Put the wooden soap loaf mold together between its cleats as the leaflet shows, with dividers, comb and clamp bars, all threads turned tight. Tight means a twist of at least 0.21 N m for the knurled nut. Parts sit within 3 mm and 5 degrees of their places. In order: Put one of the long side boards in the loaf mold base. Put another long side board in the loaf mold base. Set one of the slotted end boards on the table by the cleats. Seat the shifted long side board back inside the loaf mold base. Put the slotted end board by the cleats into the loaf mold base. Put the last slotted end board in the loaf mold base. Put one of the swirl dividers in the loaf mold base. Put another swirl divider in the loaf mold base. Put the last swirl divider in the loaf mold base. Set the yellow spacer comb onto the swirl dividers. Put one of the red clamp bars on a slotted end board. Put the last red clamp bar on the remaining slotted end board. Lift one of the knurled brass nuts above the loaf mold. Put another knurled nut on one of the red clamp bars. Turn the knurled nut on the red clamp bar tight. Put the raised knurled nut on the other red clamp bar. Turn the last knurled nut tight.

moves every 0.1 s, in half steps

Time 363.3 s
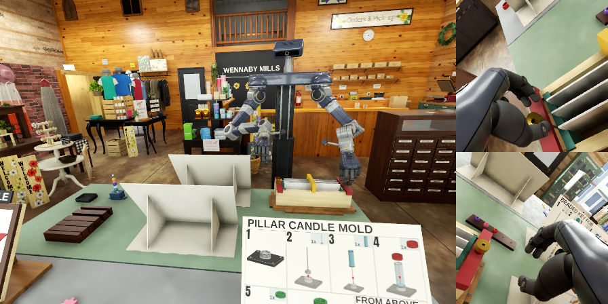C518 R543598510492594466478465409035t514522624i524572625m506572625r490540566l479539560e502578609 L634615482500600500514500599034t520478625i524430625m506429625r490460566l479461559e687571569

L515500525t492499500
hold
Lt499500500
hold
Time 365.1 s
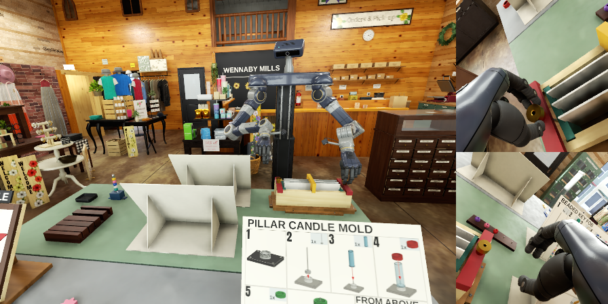C518 R544598510492594466478465409035t514522624i524572625m506572625r490540566l479539560e502578609 L635615483500600500514500599022t515473624i524437625m506435625r490460566l479461559e688572571

Lt501486496i499505498m500508497
Lt501485496i499507498m500508497r500500497
L500498503500510500500t501482494i498509497m500510496r500500497l501500498
L500498503500526500500t502480494l501499498
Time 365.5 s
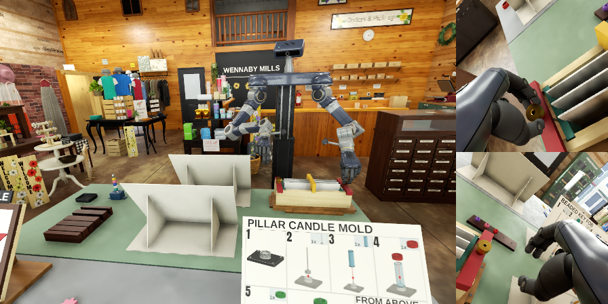C518 R544598510492594466478465409035t514522624i524572625m506572625r490540566l479539560e502578609 L635615484500600500517500599019t516471624i524437625m506436625r490460562l479461556e689572571

L500498503500538500500i498510497m499511496r500500497l501499498
L500498503500542500500t500477492i499512496m499512495r500500497l500500498
L500498503500542500500t499474490i499514495m499513494l500500498
L497498503499542501500t497471488i498516494m500513494r500499497l500500498e516474488
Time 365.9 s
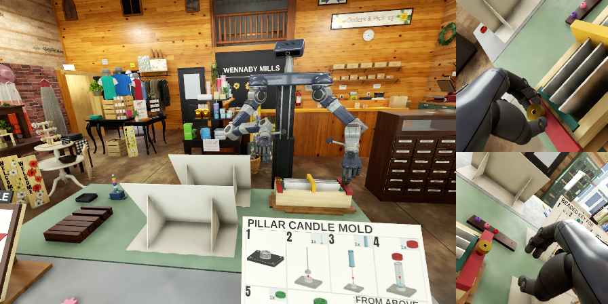C518 R544598510492594466478465409035t514522624i524572625m506572625r490540566l479539560e502578609 L636615483500600500541500591018t520470624i523437625m505438625r491460559l479460554e693569570

L497498503499544501500t495472489
L498498504500544500500t493472489l500499499
L497498503500544500500t492472489m500511495r499499499
L496498504500544500500
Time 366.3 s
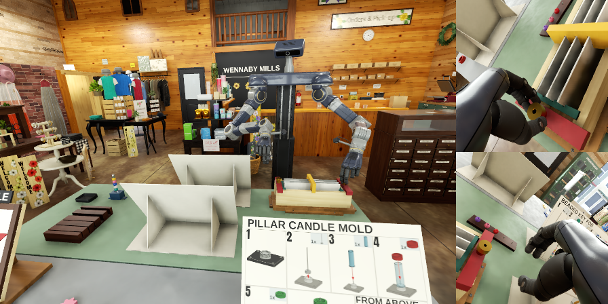C518 R544598510492594466478465409035t514522624i524572625m506572625r490540566l479539560e502578609 L636615483500600500571500571017t520470624i524436625m505440624r490459557l479459552e695564567

L495498507500544500500t494472489m501509496r499499499l500499499
L494498505500544500500
L494498505500534500500t492473489i498518494r500499499
hold
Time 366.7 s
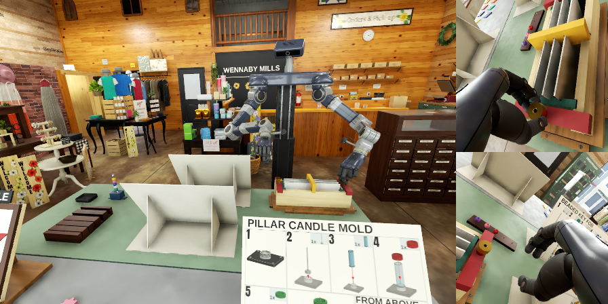C518 R544598510492594466478465409035t514522624i524572625m506572625r490540566l479539560e502578609 L636615483500600499588500548016t521470624i524436625m505441624r490458556l478458551e693562563

L494496508501506501500
Lt490472488m500508497
hold
hold
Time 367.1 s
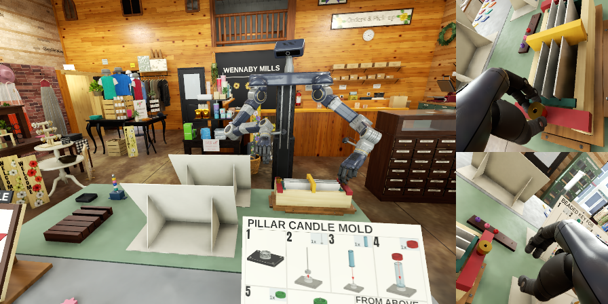C518 R544598510492594466478465409035t514522624i524572625m506572625r490540566l479539560e502578609 L636615483499600500588501547016t520470624i525436625m505441624r490458556l478458551e693562563

L497498503500500500500
hold
Lt490473488m501508496r500499500
L497498503
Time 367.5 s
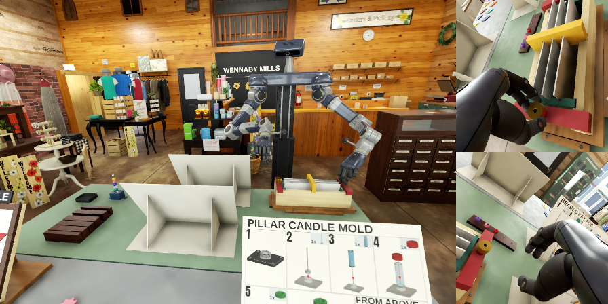C518 R544598510492594466478465409035t514522624i524572625m506572625r490540566l479539560e502578609 L636615483499600500588501547016t519470624i525436625m505441624r490457556l478458551e692562563

L499498501500500500500
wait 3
Lt493480493i497512496m501505498
Lt497494498i499504499m500502499
Lt500501500i500499500m500499500
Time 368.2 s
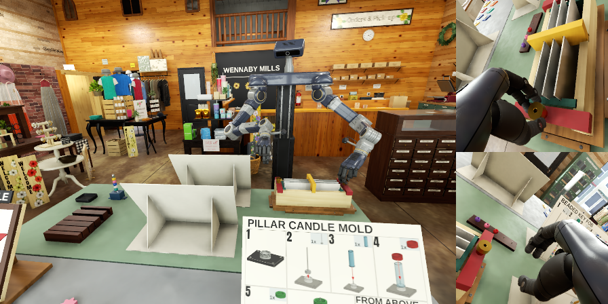C518 R544598510492594466478465409035t514522624i524572625m506572625r490540566l479539560e502578609 L636615483499600500588501548018t518471624i525435626m505441624r490457556l478458551e692562563

Lt500502500i500498500m500498500
Lt499503500i500497500m500496500
Lt499503500i500496500m500494500
Lt497507500i499494500m501488501r500500503l500501501
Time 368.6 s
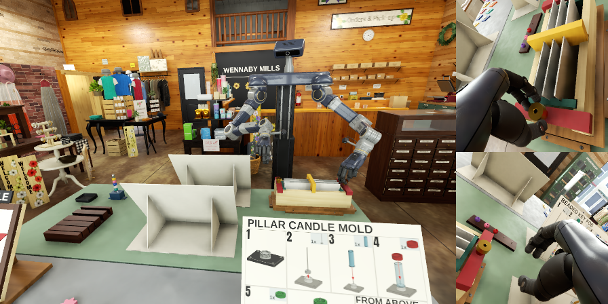C518 R544598510492594466478465409035t514522624i524572625m506572625r490540566l479539560e502578609 L636615483499600500588501547026t518475624i525431626m505436624r490457556l478458551e692562563

Lt497505500i499496500r500502506l501502505
Lt498503500m501494500r500504505l500502504
Lt499500500m501499500r500502505l500502506
Lr500499503l500501504
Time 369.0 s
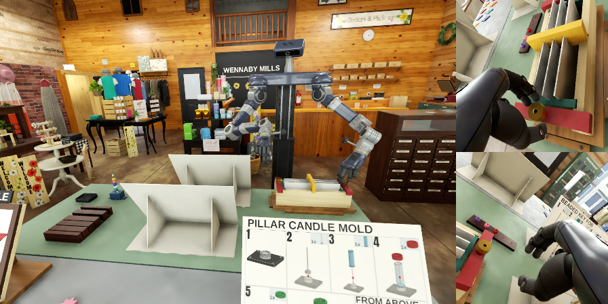C518 R544598510492594466478465409035t514522624i524572625m506572625r490540566l479539560e502578609 L636615483499600500588501547036t516479624i524428626m506428625r490460563l478461556e692562563

Lr500499503l501500504
Lr500500502l501500502
Li499500500
Lr500501501
L500496503
L497480506500502500500
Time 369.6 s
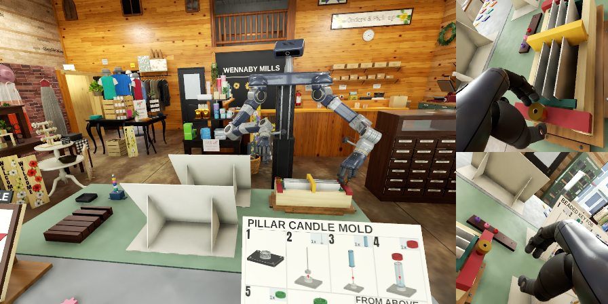C518 R544598510492594466478465409035t514522624i524572625m506572625r490540566l479539560e502578609 L636614483499600500588501547035t516478624i523428626m507428625r490460566l479461559e692562563

L497462508
L500446511494500500500
L502438520490498501500
L504436537483498502500e537500540
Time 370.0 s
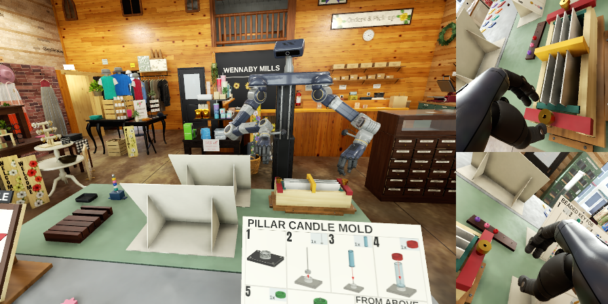C518 R544598510492594466478465409035t514522624i524572625m506572625r490540566l479539560e502578609 L636604485499600496588503547035t516478624i523428626m507428625r490460566l479461559e696560565

L505438553476500503500e540510561
L507442561473500503500e532520573
L507446561473500503500e524524573
L504458551479500503500e516522562
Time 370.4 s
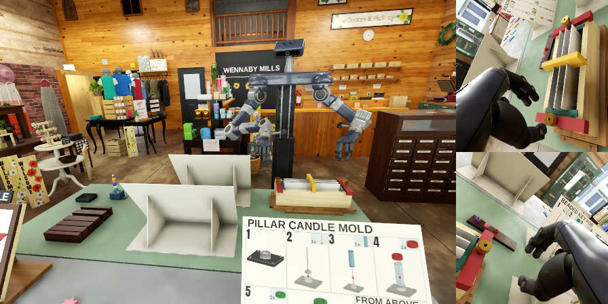C518 R544598510492594466478465409035t514522624i524572625m506572625r490540566l479539560e502578609 L638590498497596474588515545035t516478624i523428626m507428625r490460566l479461559e704564581

L501470537486500502500
L499484517493502501500
hold
L500500500500500500500
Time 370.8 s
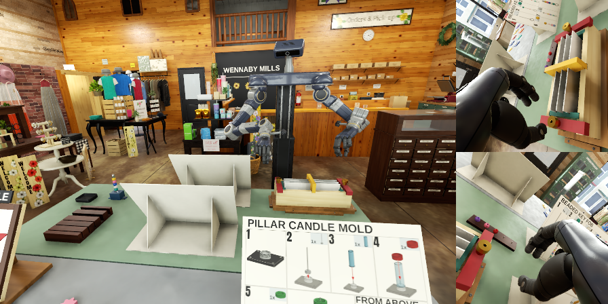C518 R544598510492594466478465409035t514522624i524572625m506572625r490540566l479539560e502578609 L637587500496595469588518544035t516478624i523428626m507428625r490460566l479461559e705566587

hold
hold
hold
hold
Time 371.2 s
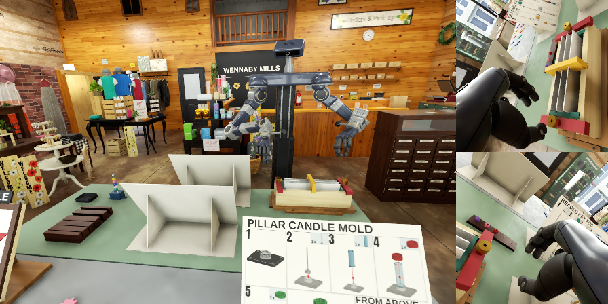C518 R544598510492594466478465409035t514522624i524572625m506572625r490540566l479539560e502578609 L638587500496595469588518544035t516478624i523428626m507428625r490460566l479461559e705566587

hold
hold
hold
hold
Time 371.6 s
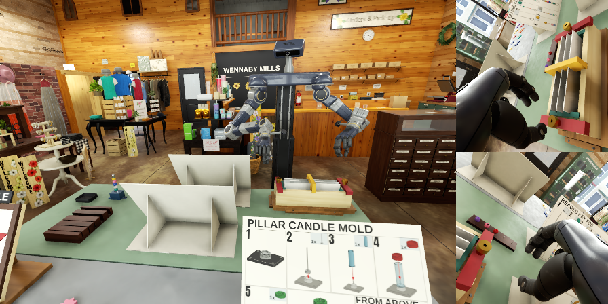C518 R544598510492594466478465409035t514522624i524572625m506572625r490540566l479539560e502578609 L638587500496595469588518544035t516478624i523428626m507428625r490460566l479461559e705566587

hold
hold
hold
hold
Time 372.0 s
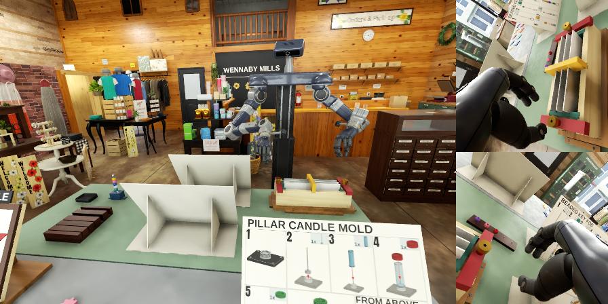C518 R544598510492594466478465409035t514522624i524572625m506572625r490540566l479539560e502578609 L638587500496595469588518544035t516478624i523428626m507428625r490460566l479461559e705566587

done
